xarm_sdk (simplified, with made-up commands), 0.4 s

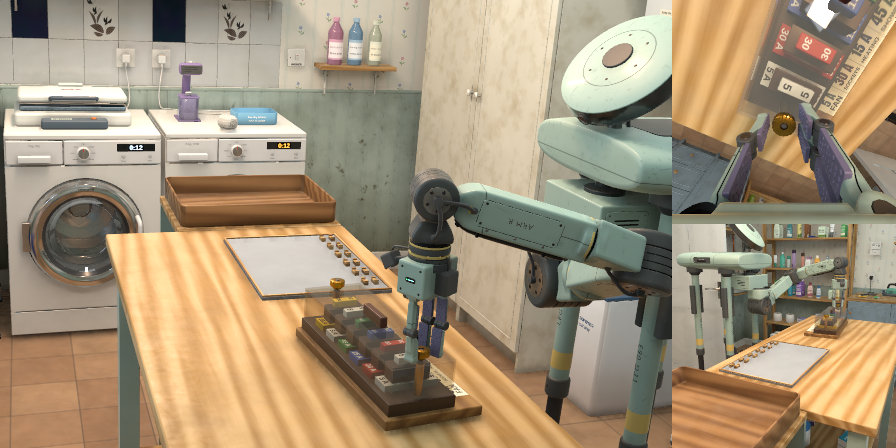R 627 260 124, -1 0 -100, -87 -50 1, 35. Base. Camera 1184 1472 708, -30 -91 -28, -95 30 6
arm.set_servo_cartesian([627.2, 259.8, 123.7, 179.5, 0.1, -60.1])
arm.set_gripper_position(248)
base.move(0.0, 0.0, 0.0)

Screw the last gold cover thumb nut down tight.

arm.set_servo_cartesian([627.1, 259.8, 124.7, 179.9, 0.3, -10.1])
